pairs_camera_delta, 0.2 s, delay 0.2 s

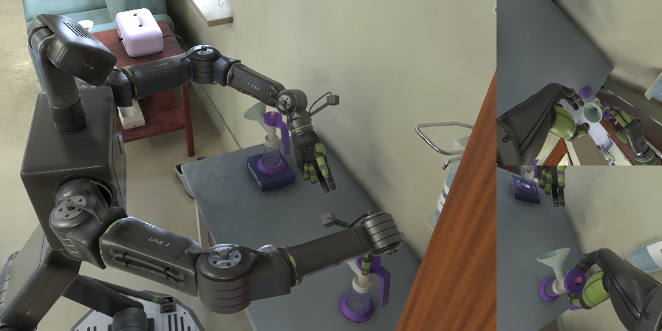R 267 205 1110, -1 76 65, 42 -59 69, 47, tips 15 14 125, 24 76 125, 6 75 125, -10 43 56, -22 42 51. L 194 37 1232, 21 72 -66, -28 -61 -74, 34, tips 15 -22 125, 23 -71 125, 6 -71 125, -10 -40 66, -21 -39 60. Base. Camera 1095, 0 -74 -68

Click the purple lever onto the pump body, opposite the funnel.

R: position x=+0 y=+3 z=+4 grip=-15 thumb thumb_x=+1 thumb_y=+25 thumb_z=-5 index index_x=-1 index_y=-12 index_z=-2 middle middle_x=+0 middle_y=-12 middle_z=-3 ring ring_x=+0 ring_y=+0 ring_z=+0 little little_x=+1 little_y=-1 little_z=+1 | L: position x=+0 y=+0 z=+0 grip=-1 thumb thumb_x=+0 thumb_y=+0 thumb_z=+0 index index_x=+0 index_y=+0 index_z=+0 middle middle_x=+0 middle_y=+0 middle_z=+0 ring ring_x=+0 ring_y=+0 ring_z=+0 little little_x=+0 little_y=+0 little_z=+0 | base forward=+0 left=+0 turn_left=+0.0
